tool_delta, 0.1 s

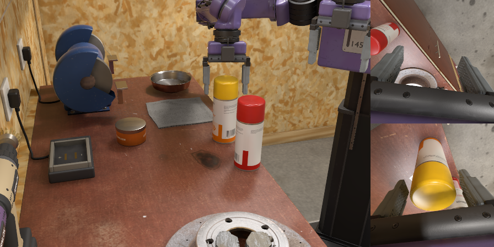R 104 409 1026, 0 98 -18, 100 0 -1, 89. L 317 275 845, 0 100 0, 86 0 -51, 94. Camera 557, 0 44 90, 100 0 0

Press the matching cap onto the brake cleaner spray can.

R501502464500500500505 L500501500
